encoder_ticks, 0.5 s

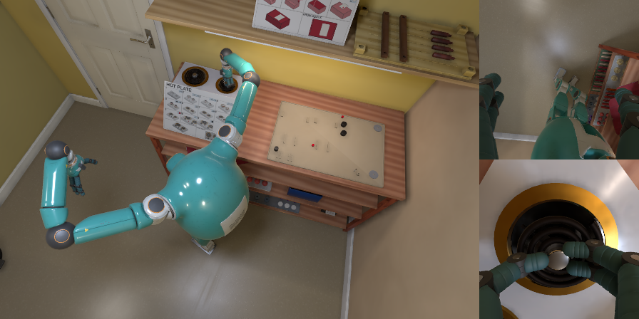R joints 78 94 -91 63 -68 76 5, 398 -656 946, -1 0 -100, -92 39 1, 16, tips 0 -19 130, 12 12 130, -12 15 130. L joints 111 91 -70 108 -61 108 -14, 360 320 1194, 0 0 -100, 47 -88 0, 126, tips 0 75 145, 12 -74 147, -12 -74 147. Torso joints 483. Base. Camera -430 305 2313, 27 -38 -89, -77 -63 3
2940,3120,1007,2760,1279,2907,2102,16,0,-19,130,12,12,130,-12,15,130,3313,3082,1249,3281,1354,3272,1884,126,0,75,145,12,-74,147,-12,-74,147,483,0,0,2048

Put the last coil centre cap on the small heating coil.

2941,3121,1008,2760,1278,2909,2103,20,0,-23,130,12,15,130,-12,18,131,3313,3083,1250,3282,1354,3272,1884,126,0,75,145,12,-74,147,-12,-74,147,483,0,0,2048
